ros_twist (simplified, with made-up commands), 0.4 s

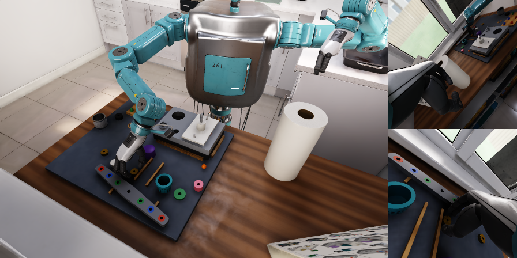R 644 -273 42, 0 0 -100, 78 -63 0, 33, tips 15 23 124, 24 71 125, 6 72 125. L 330 298 280, -1 0 -100, -87 50 1, 12, tips 17 -27 106, 18 -66 108, 7 -43 74. Base. Camera 1066 -28 650, -72 -9 -68, -14 99 2

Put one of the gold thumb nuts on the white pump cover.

right_twist: {linear: {x: -0.001, y: 0.000, z: -0.015}, angular: {x: 0.00, y: 0.02, z: 0.00}}
right_gripper: {position: 0.031}
right_thumb: {thumb_x: 0.000, thumb_y: 0.005, thumb_z: -0.001}
right_index: {index_x: -0.001, index_y: -0.001, index_z: -0.001}
right_middle: {middle_x: 0.000, middle_y: -0.003, middle_z: -0.001}
left_twist: {linear: {x: 0.000, y: 0.000, z: 0.000}, angular: {x: 0.00, y: 0.00, z: 0.00}}
left_gripper: {position: 0.013}
left_thumb: {thumb_x: 0.000, thumb_y: 0.000, thumb_z: 0.000}
left_index: {index_x: 0.000, index_y: 0.000, index_z: 0.000}
left_middle: {middle_x: 0.000, middle_y: 0.000, middle_z: 0.000}
cmd_vel: {linear: {x: 0.000, y: 0.000}, angular: {z: 0.000}}
